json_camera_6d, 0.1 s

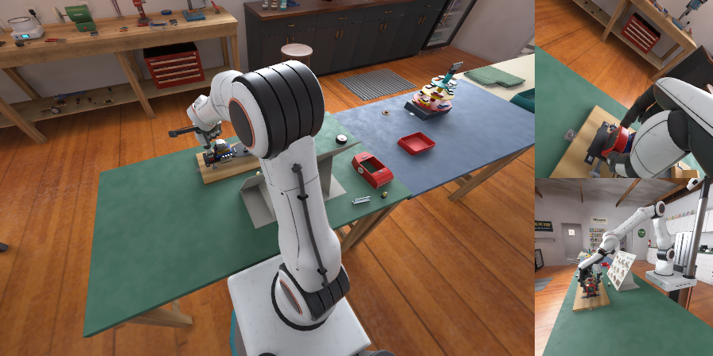R -255 -126 883, 0 61 79, -38 -73 57, 28, tips 22 33 176, 22 100 178, 9 64 89, -15 61 79, -31 60 72. Base. Camera 733, 0 -61 -79
{"arm": {"position": [-0.255, -0.126, 0.883], "rotation": [-0.924, 0.303, -0.232, -0.382, -0.728, 0.569], "gripper": 0.028, "thumb": [0.022, 0.033, 0.176], "index": [0.022, 0.100, 0.178], "middle": [0.009, 0.064, 0.089], "ring": [-0.015, 0.061, 0.079], "little": [-0.031, 0.060, 0.072]}, "base": [0.000, 0.000, 0.000]}

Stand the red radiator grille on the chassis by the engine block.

{"arm": {"position": [-0.255, -0.123, 0.887], "rotation": [-0.924, 0.303, -0.232, -0.382, -0.729, 0.569], "gripper": 0.012, "thumb": [0.022, 0.050, 0.172], "index": [0.024, 0.083, 0.174], "middle": [0.009, 0.064, 0.088], "ring": [-0.014, 0.061, 0.079], "little": [-0.031, 0.060, 0.072]}, "base": [0.000, 0.000, 0.000]}
